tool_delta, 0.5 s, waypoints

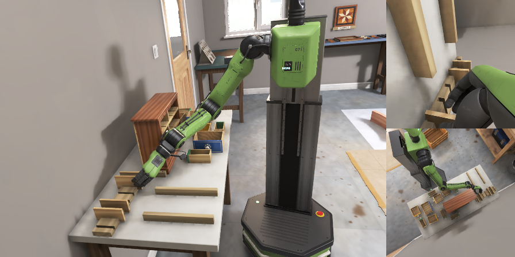R -284 614 862, -75 64 13, -17 0 -99, 25, tips 15 27 124, 21 67 125, 4 67 126, -12 67 122. Base. Camera 663, -5 42 91, 99 11 0

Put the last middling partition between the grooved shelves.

R500500515500499500499t500500500i500500500m500500500r500500500 B500500500
